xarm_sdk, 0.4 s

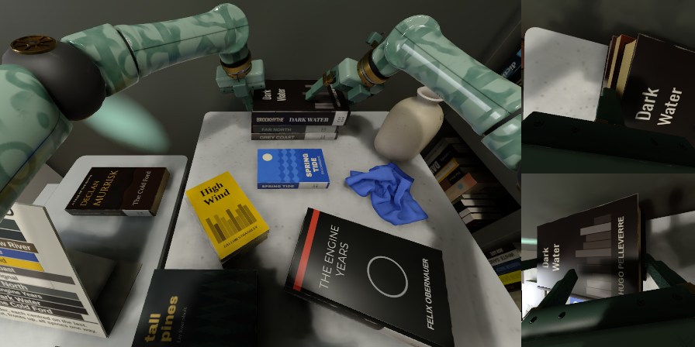R 753 -92 865, 36 46 -81, 32 -88 -36, 110. L 740 119 837, 26 -13 -96, 12 -98 16, 0. Base. Head 9 52. Camera 226 11 1190, 61 9 -79, 15 -99 0
right.set_servo_cartesian([752.9, -92.2, 865.3, -156.1, -27.7, 8.6])
right.set_gripper_position(850)
left.set_servo_cartesian([740.1, 119.5, 837.3, 170.4, -13.7, 9.2])
left.set_gripper_position(0)
base.move(0.0, 0.0, 0.0)
head.move(8.6, 51.6)

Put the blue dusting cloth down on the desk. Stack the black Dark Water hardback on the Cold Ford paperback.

right.set_servo_cartesian([748.2, -78.2, 869.9, -153.6, -28.2, 9.3])
left.set_servo_cartesian([738.3, 107.6, 842.6, 168.0, -13.9, 9.4])
base.move(-10.1, 8.7, -0.2)
